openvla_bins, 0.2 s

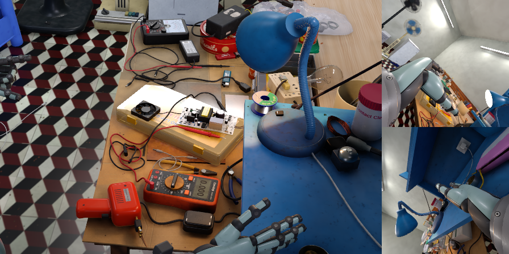R 83 133 1038, 17 -69 70, 98 15 -9, 47, tips 69 87 87, 34 144 96, 6 155 100, -23 145 97. L -378 -112 1358, 100 3 -3, -4 80 -60, 71, tips 15 12 123, 16 -105 124, 6 -44 74, -10 -40 66. Camera 1029, 6 -78 -62

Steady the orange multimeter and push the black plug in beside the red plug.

122 125 134 130 131 111 109 128 128 128 128 127 129 128 125 131 129 126 130 137 135 134 128 112 133 155 128 123 128 127 134 128 128 128 128 128 128 128
